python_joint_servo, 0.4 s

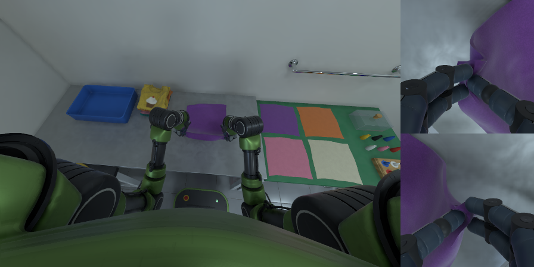R joints -14 -4 135 14 -88 161, 439 -104 135, 7 0 -100, -80 -60 -6, 0, tips 0 -11 146, 12 6 147, -12 6 146. L joints -11 -4 137 15 -92 160, 438 124 149, 7 0 -100, 80 -59 6, 0, tips 0 9 145, 12 -3 146, -12 -4 147. Torso joints 598. Base. Head 5 62. Camera 96 6 784, 47 4 -88, 9 -100 0
right.servo_j([-0.252, -0.077, 2.348, 0.239, -1.543, 2.817])
right.gripper.move(0.000)
right.move_thumb(0.000, -0.011, 0.146)
right.move_index(0.012, 0.006, 0.147)
right.move_middle(-0.012, 0.006, 0.146)
left.servo_j([-0.195, -0.068, 2.386, 0.264, -1.601, 2.792])
left.gripper.move(0.000)
left.move_thumb(0.000, 0.009, 0.145)
left.move_index(0.012, -0.003, 0.146)
left.move_middle(-0.012, -0.004, 0.147)
torso.move(0.598)
base.move(0.000, 0.000, 0.000)
head.move(0.089, 1.083)

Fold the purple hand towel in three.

right.servo_j([-0.256, -0.087, 2.356, 0.240, -1.543, 2.816])
right.move_thumb(0.000, 0.007, 0.137)
right.move_index(0.012, -0.007, 0.141)
right.move_middle(-0.012, -0.006, 0.141)
left.servo_j([-0.193, -0.078, 2.396, 0.271, -1.605, 2.785])
left.move_thumb(0.000, -0.008, 0.137)
left.move_index(0.012, 0.009, 0.140)
left.move_middle(-0.012, 0.008, 0.141)
